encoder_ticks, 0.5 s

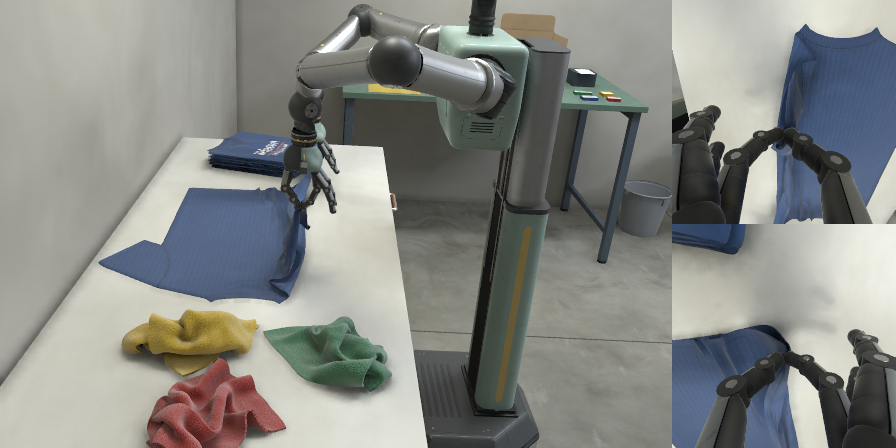R joints 103 45 -120 111 -67 1 -25, 482 -248 897, 0 0 -100, -100 3 0, 0, tips 0 -9 146, 23 78 145, 0 7 148, -23 86 142. L joints 117 48 -121 115 -73 11 -27, 486 265 987, 1 1 -100, 100 -1 1, 0, tips 0 8 146, 23 -77 145, 0 -8 148, -23 -78 145. Torso joints 756. Base. Camera 427 1797 1625, -2 -91 -41, -100 0 5
3224,2563,679,3310,1283,2064,1762,0,0,-9,146,23,78,145,0,7,148,-23,86,142,3378,2592,672,3352,1214,2170,1743,0,0,8,146,23,-77,145,0,-8,148,-23,-78,145,756,0,0,2048

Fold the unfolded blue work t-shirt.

3227,2574,679,3339,1278,2057,1778,0,0,21,128,23,78,145,0,-36,117,-23,89,140,3402,2607,666,3396,1209,2177,1768,0,0,-21,127,23,-77,145,0,34,117,-23,-79,144,755,0,0,2048
